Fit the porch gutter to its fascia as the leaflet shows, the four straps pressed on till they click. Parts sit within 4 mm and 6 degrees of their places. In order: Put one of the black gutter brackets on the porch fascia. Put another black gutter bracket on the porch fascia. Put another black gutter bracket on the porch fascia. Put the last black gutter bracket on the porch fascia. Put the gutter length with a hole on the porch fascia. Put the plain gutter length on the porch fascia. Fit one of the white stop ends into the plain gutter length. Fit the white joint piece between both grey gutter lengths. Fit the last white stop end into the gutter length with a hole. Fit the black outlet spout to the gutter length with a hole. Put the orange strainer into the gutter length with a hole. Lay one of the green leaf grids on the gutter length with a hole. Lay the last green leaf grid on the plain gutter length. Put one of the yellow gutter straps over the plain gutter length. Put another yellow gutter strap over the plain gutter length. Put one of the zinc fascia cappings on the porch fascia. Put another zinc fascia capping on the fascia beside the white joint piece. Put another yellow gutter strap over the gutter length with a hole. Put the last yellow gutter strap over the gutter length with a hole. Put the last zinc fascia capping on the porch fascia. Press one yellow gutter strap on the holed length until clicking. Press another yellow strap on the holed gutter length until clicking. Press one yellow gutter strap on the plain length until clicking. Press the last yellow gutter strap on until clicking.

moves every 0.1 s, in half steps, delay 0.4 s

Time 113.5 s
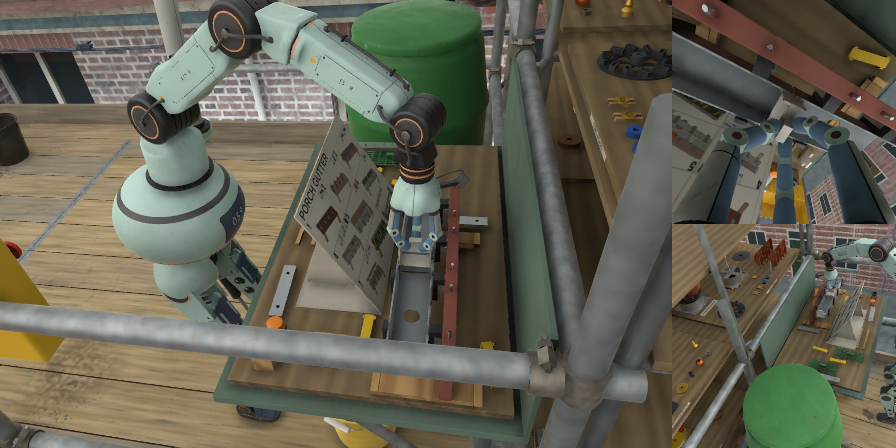C540 R518664430498600497478496403016t500487648i515510648m486510648e450571474

R500522500
R501526498
R501524498
R500520500
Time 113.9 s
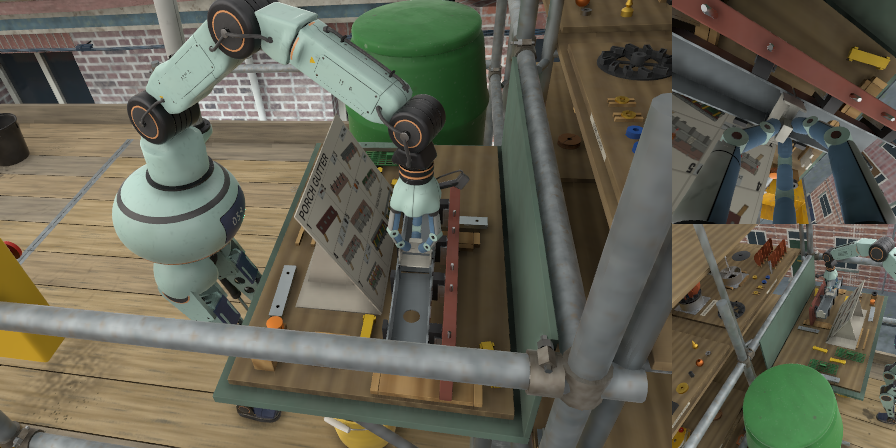C540 R518665430499600497478497403016t500487648i515510648m486510648e450570474

R499516502
R502510501
hold
R500500500
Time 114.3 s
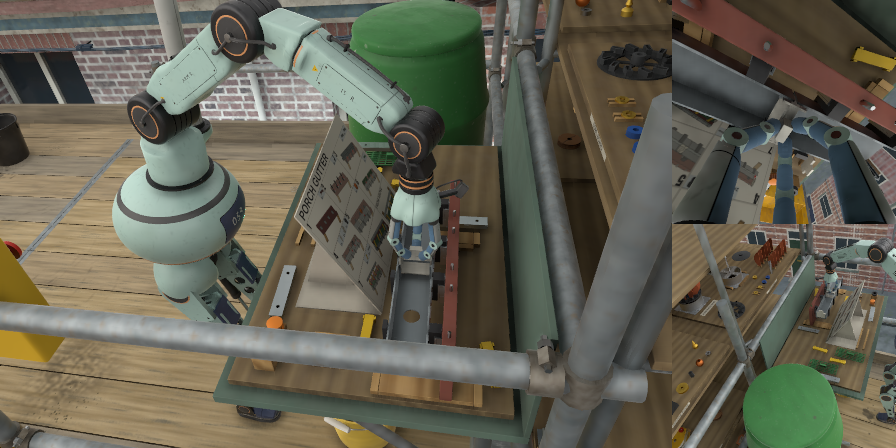C540 R518670430499600497478497403016t500487648i515510648m486510648e452573474

hold
hold
Rt500504499i496495498m504494498
Rt500501499i499498499m501498499
Rt500499500i501501500m499501500
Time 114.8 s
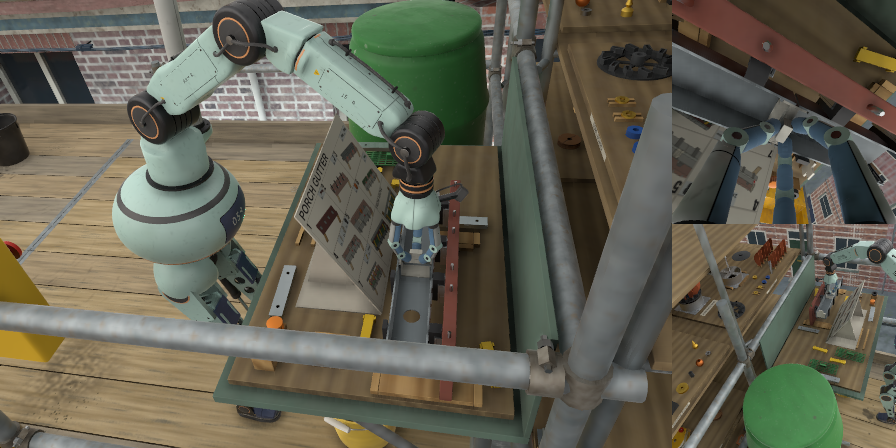C540 R518672430499600497478497403016t500487648i515510648m486510648e452573474

Rt500498499i503502500m497502500
Rt500496500i505503500m495503500
Rt500487498i509504499m491504499
Rt500491499i505502499m496501499
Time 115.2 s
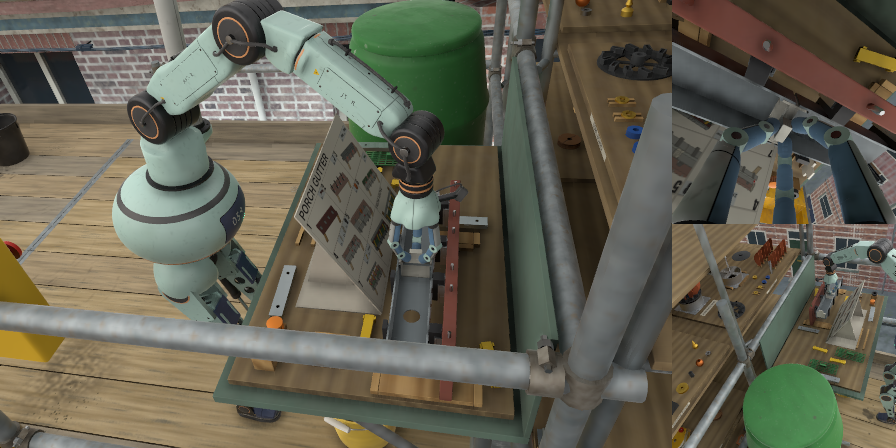C540 R518672430499600497478497403018t500486649i515510648m485510648e452573474

Ri501500499m498500499
Rt500500499m501499499
Rt500501499m501499499
Ri499499499
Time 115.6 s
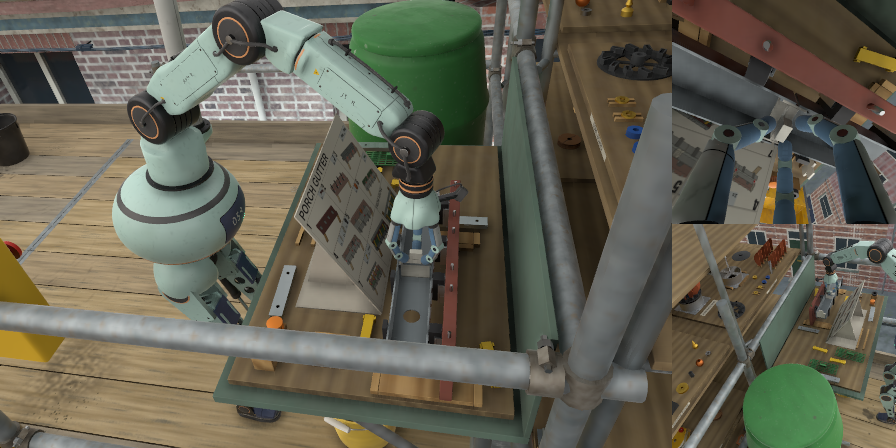C540 R518672430499600497478497403034t500476648i522513647m479513648e452573474

R500488500
R497474497i500499500
R485458487500500497500
R465452473
R438460453501498496500
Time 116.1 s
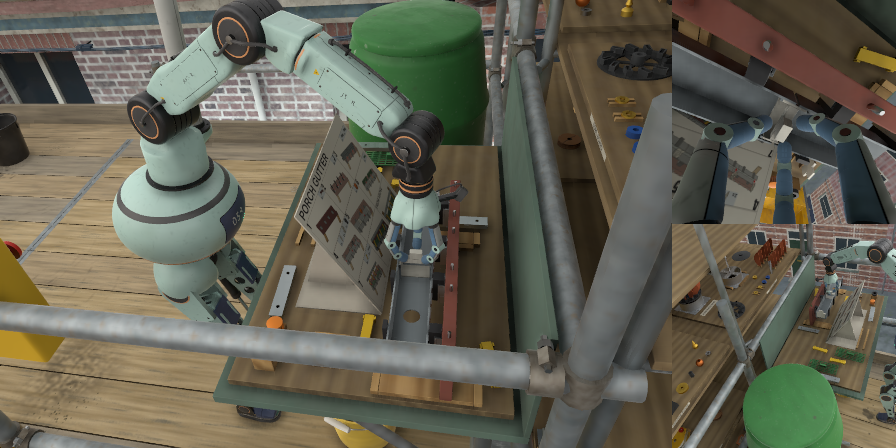C540 R518671430499600497478497403031t500476647i520512646m480512647e452573474

R415478436501498493500
R404498427501498493500
R403516429501498493500
R409538434501498493500
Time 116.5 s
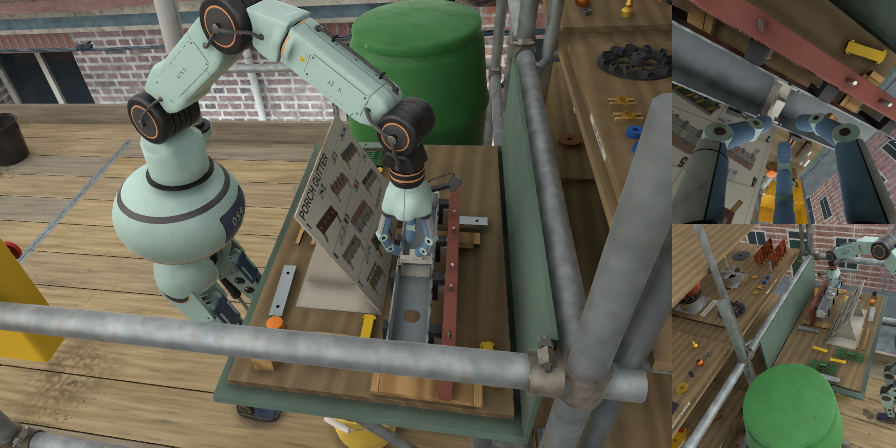C540 R511662425502600497478497402032t500476647i521512647m480512647e445566473

R416556438500498494500
R421572442500498494500
R427576447500498494500
R435572453500498494500
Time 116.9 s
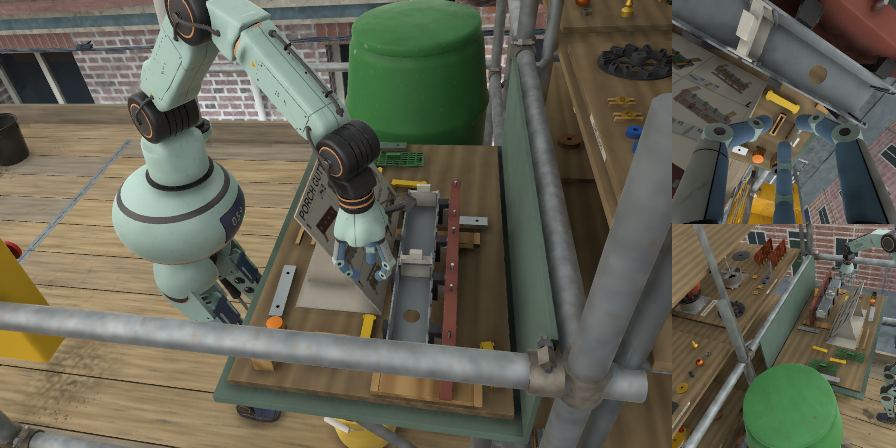C540 R490665410508600498479499402032t500476647i521512647m480512647e434561466

R447564461
R468550476500500497500
R489534491
R496518499
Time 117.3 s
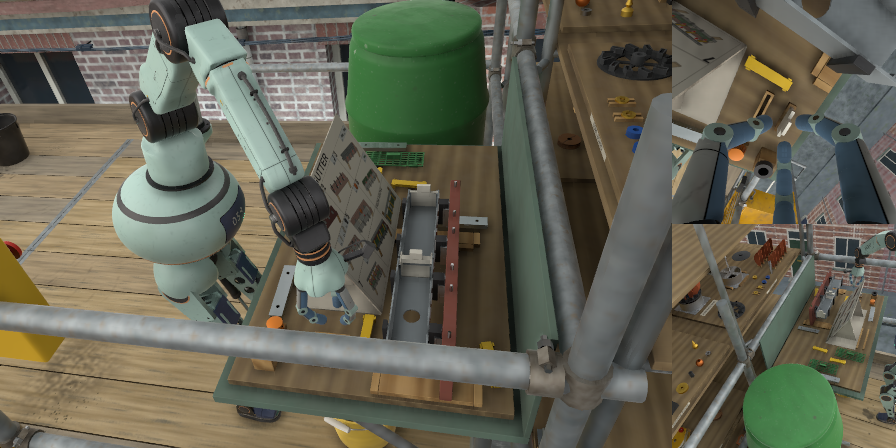C540 R475681398512599498481500402032t500476647i521512647m480512647e430566456

hold
R500500500
hold
hold
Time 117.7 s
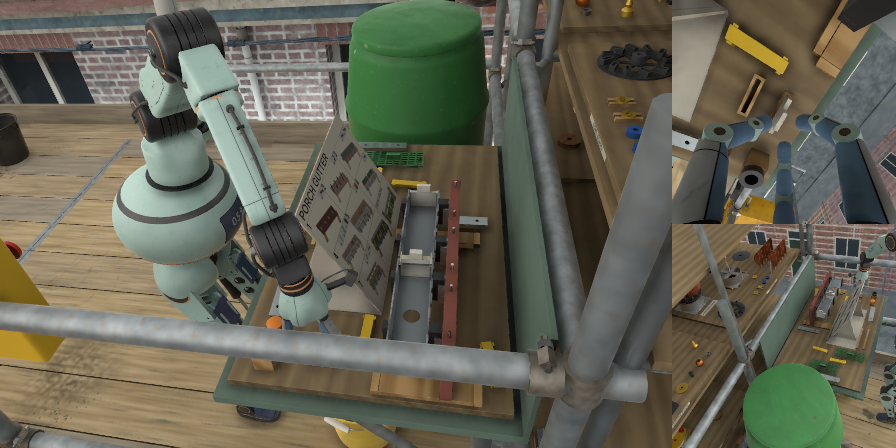C540 R470689394514599498481501402032t500476647i521512647m480512647e429570451

R500506500
R500516500499498502500
R500526497
R500534497
R499530502498500499500
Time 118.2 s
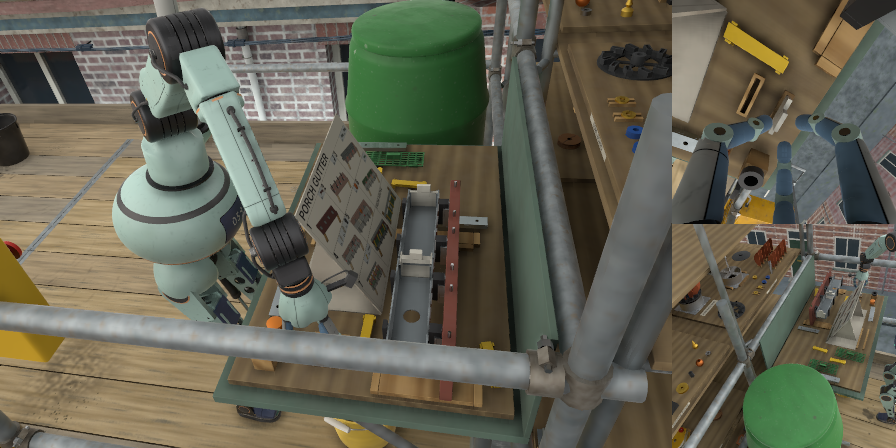C540 R470689394514599498481500402032t500476647i521512647m480512647e429570451

R500518506
R502508504
hold
R500502500
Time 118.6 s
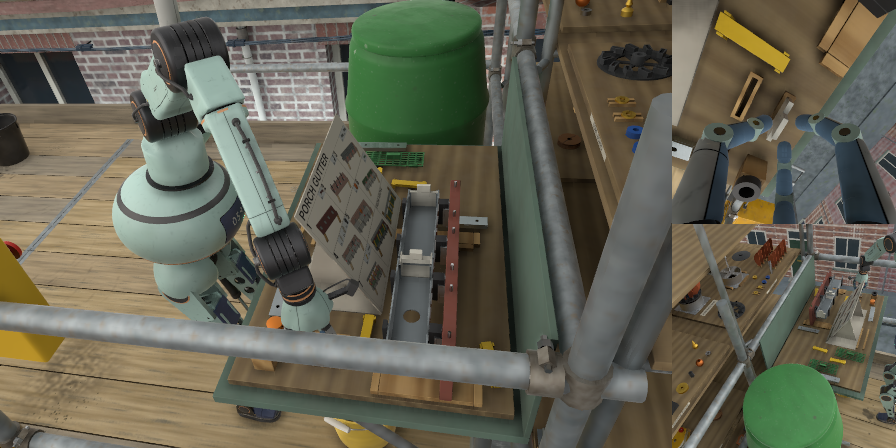C540 R470696394513599497482500402032t500476647i521512647m480512647e431573449

hold
Rt500505500i495497500m504497500
hold
Rt500505500i495497500m504497500
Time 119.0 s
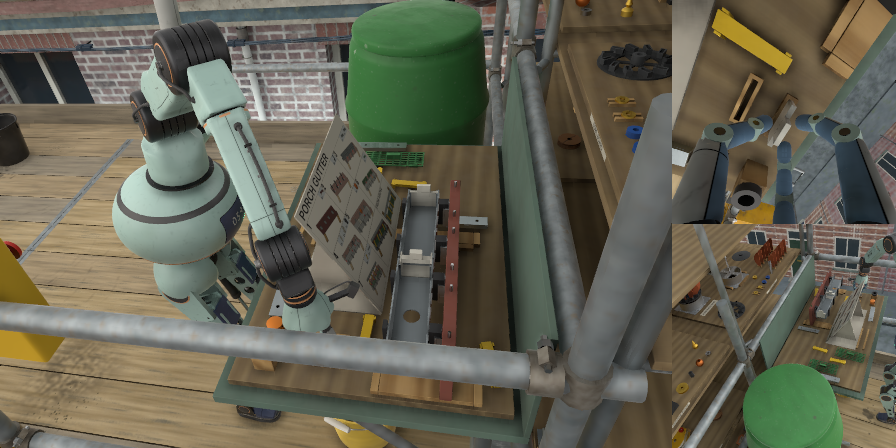C540 R470697394514599497482499402032t500476647i521512647m480512647e431574449

Rt500505500i495497500m505497500
Rt500505500i495497500
Rt500505500i495497500m505497500
Rt500505500i495497500m505497500
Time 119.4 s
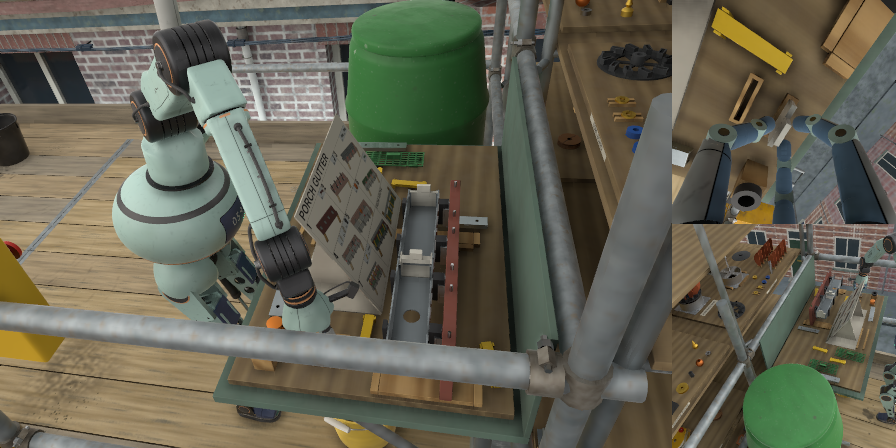C540 R470697395514599497482499402022t500481647i516509647m483510647e431574449

Rt500505500i494497499m505497500
Rt500499500i499499499m505497500
Rt500499499m506496499
Rm506496499
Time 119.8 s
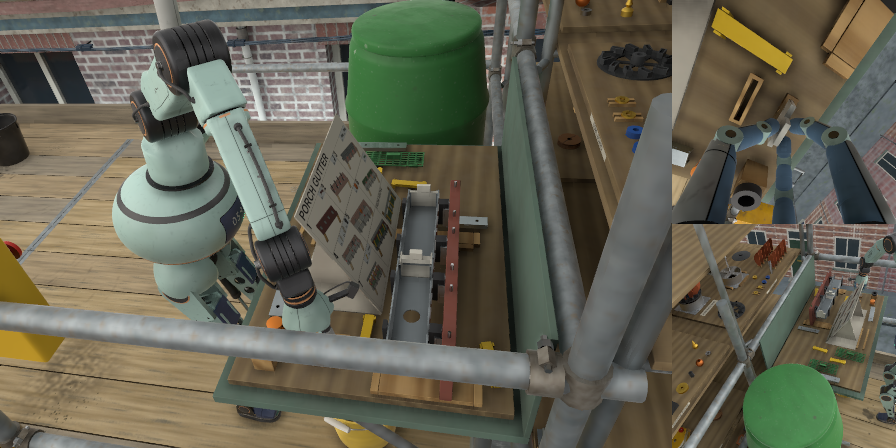C540 R470697395514599497482499402012t500486647i512507647m488507647e431574449

Rt500505498i496497498m505497497
Rt500512495i488493493m510493492
Rt500518491i481489488m516489487
R500498500t500518490i482488487m517488486
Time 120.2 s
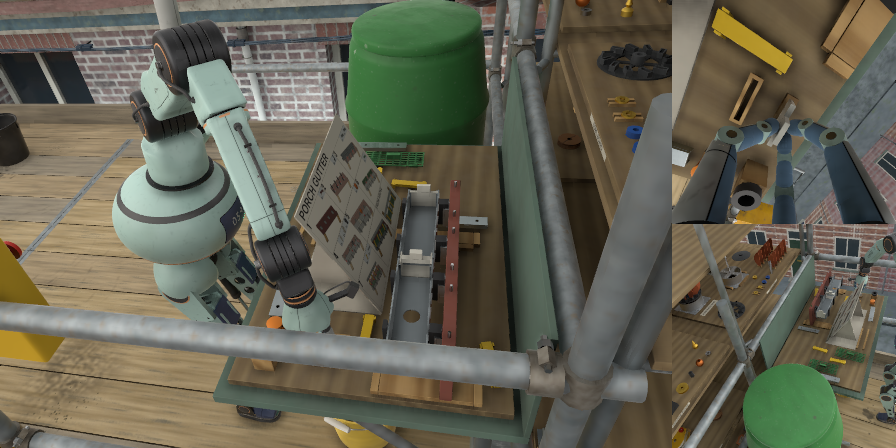C540 R470697395514599497482499402008t500485647i510506647m492505648e431574449

R500488500t500517491i484489488
R500474500m516488487
R500452500
R503430497i483489488m517488487
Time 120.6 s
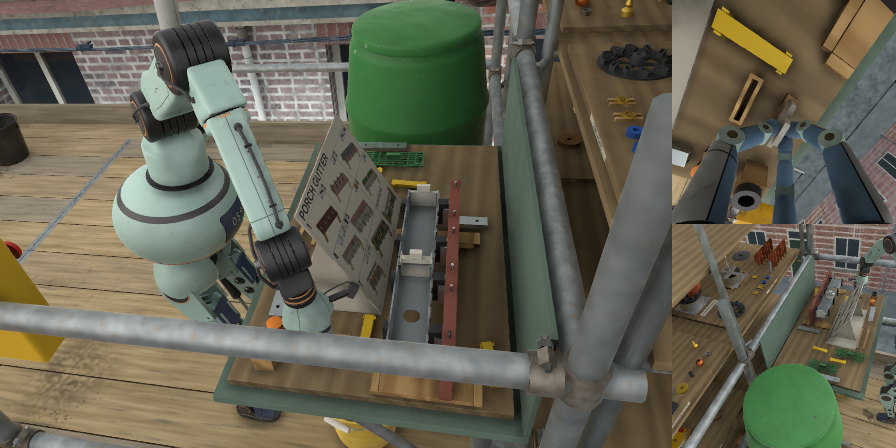C540 R470697395514599497482499402002t500487646i506505645m495505646e431574449

R519414490501500498500
R535406483500500497500
R549406476500500494500
R557408472500500494500
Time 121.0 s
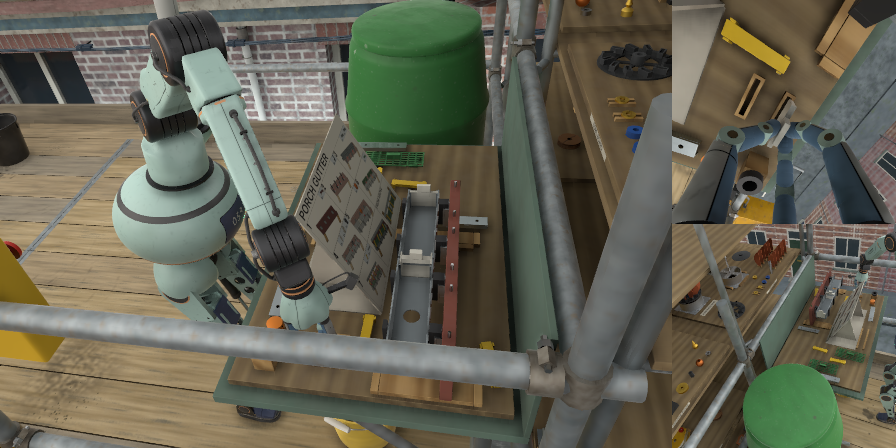C540 R471687394514599497482499402002t500487646i506505645m495505645e429568453

R563416469500500494500
R571424465499500492500
R583446460498500490500
R589474457498500490500
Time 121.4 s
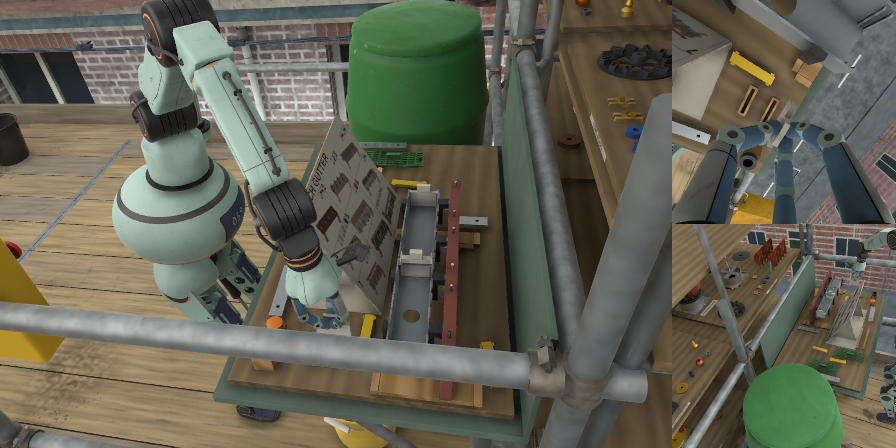C540 R480666390517598496482500402002t500487646i506505645m495505645e428564456

R585498461501500490500
R570512467499500492500
R541520479498500493500
R518522491
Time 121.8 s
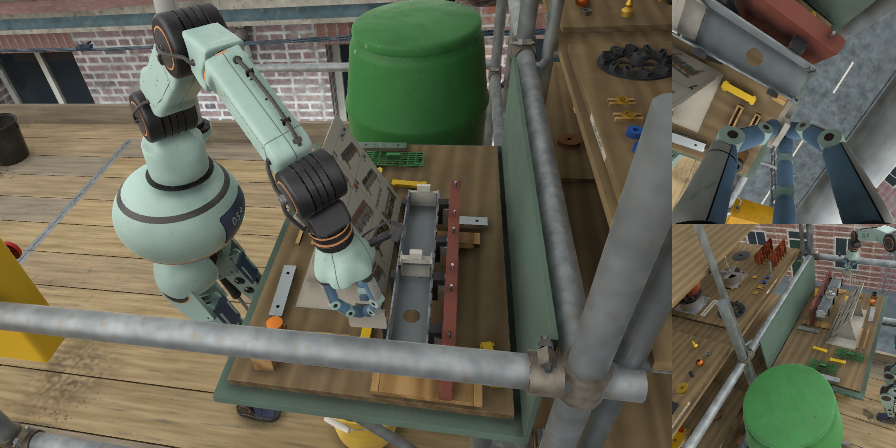C540 R497654382523597496482500402002t500487646i506505645m495505645e434573452

R504512498
R500506500
hold
hold
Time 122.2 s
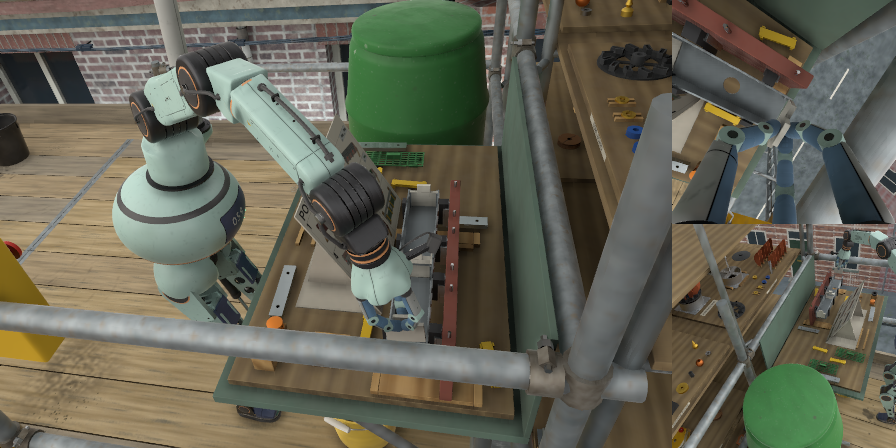C540 R507658377527596496482500402002t500487646i506505645m495505645e438584447

R497508497505498497500
R495514496509498495500
R498516496508498496500
R498514499
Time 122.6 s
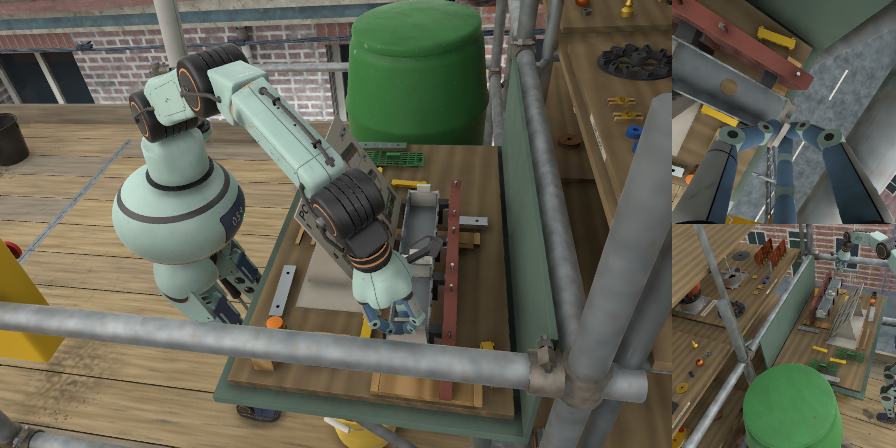C540 R507658377527596495482500402002t500487646i506505645m495505645e438584447

R499512502
R497508500
R494506500
R494504500500500503500
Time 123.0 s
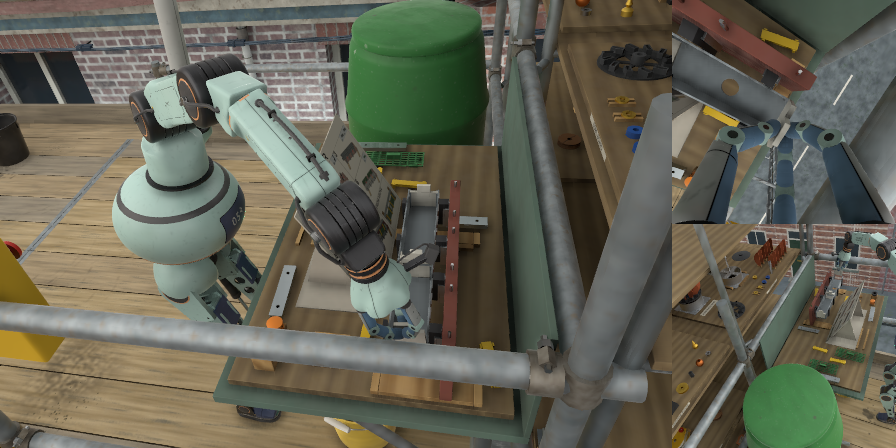C540 R507662377529596501484506401002t500487646i506505645m495505645e438587445

R501504498501500511500
R507508498503500515500
R510510498503500515500
R508512499503500515500
